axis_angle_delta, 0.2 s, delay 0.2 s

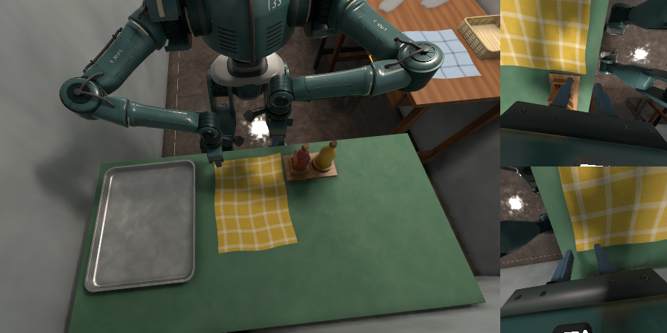R 327 -149 57, 0 -2 -100, 100 5 0, 40. L 314 56 151, 0 1 -100, -99 13 1, 40. Base. Camera 714 -54 796, -42 2 -91, 11 99 -2

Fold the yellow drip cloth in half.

right position: -0.3 -0.3 -1.5; rotation: 0.47 -0.22 0.85 2.7
left position: -0.1 -0.1 -9.2; rotation: 0.01 -0.06 1.00 2.5
base: 0.0 0.0 0.0
